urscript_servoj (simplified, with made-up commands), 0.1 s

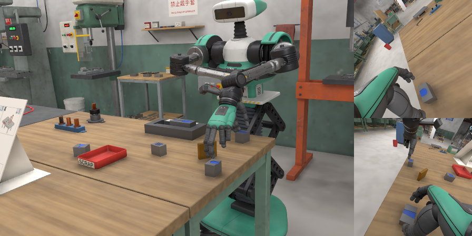R joints 90 -6 -100 91 40 -70 117, 412 259 63, 0 40 -91, 100 1 0, 60, tips 15 9 124, 24 82 125, 6 85 125, -10 40 66, -21 40 59. L joints 97 37 -103 44 84 -48 25, 724 381 85, 0 1 -100, -98 -22 0, 79, tips 15 0 125, 24 -93 126, 7 -94 126, -10 -40 66, -22 -39 60. Torso joints 255. Base. Camera 1507 1009 444, -68 -69 -25, -70 71 -5
right: servoj([1.5782, -0.1118, -1.7402, 1.5930, 0.7053, -1.2181, 2.0492])
right: rq_move(96)
right: set_thumb([0.015, 0.009, 0.124])
right: set_index([0.024, 0.082, 0.125])
right: set_middle([0.006, 0.085, 0.125])
right: set_ring([-0.010, 0.040, 0.066])
right: set_little([-0.021, 0.040, 0.059])
left: servoj([1.7001, 0.6473, -1.7992, 0.7602, 1.4698, -0.8321, 0.4374])
left: rq_move(46)
left: set_thumb([0.015, 0.000, 0.125])
left: set_index([0.024, -0.093, 0.126])
left: set_middle([0.007, -0.094, 0.126])
left: set_ring([-0.010, -0.040, 0.066])
left: set_little([-0.022, -0.039, 0.060])
set_torso([0.255])
set_base([0.000, 0.000, 0.0000])

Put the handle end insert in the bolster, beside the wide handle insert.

right: servoj([1.4974, -0.1037, -1.7192, 1.5831, 0.6324, -1.2340, 2.0212])
right: rq_move(120)
right: set_thumb([0.015, 0.014, 0.124])
right: set_index([0.024, 0.077, 0.125])
right: set_middle([0.006, 0.080, 0.125])
right: set_little([-0.021, 0.039, 0.059])
left: servoj([1.7018, 0.6479, -1.7991, 0.7615, 1.4696, -0.8332, 0.4378])
left: set_index([0.024, -0.094, 0.126])
left: set_little([-0.021, -0.039, 0.060])
set_torso([0.254])
set_base([0.000, 0.000, -0.0004])
